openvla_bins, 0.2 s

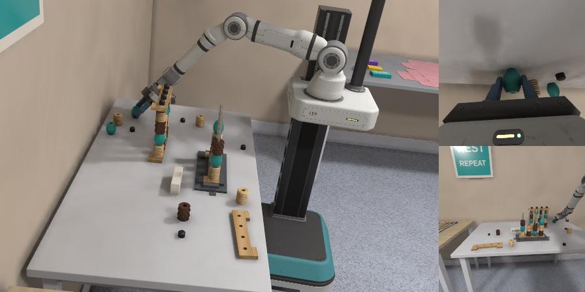R -368 -153 2136, -71 70 9, 36 47 -80, 40. Base. Camera 916, 12 -88 -46

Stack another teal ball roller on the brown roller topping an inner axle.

129 122 125 128 128 128 70 128 128 128
